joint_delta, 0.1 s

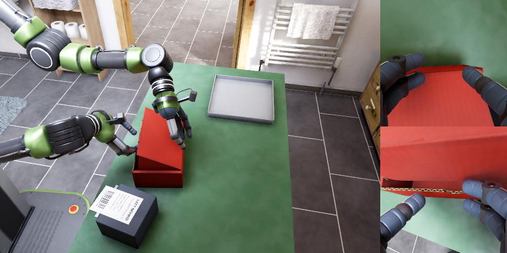R joints -14 3 99 55 -68 75, 583 13 86, 57 32 -76, 22 -95 -23, 40, tips 0 -29 145, 12 28 146, -12 28 147. L joints -10 34 65 55 -71 86, 742 -7 124, 38 -28 -88, -5 -96 28, 40, tips 0 29 146, 12 -28 147, -12 -27 147. Torso joints 694. Base. Camera 806 -577 737, -6 71 -70, 100 8 0

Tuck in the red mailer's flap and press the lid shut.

R501501495504499500502t500500500i500503501m500501500 L549506508600388564499t500499500i500500500m500500500 B500500500
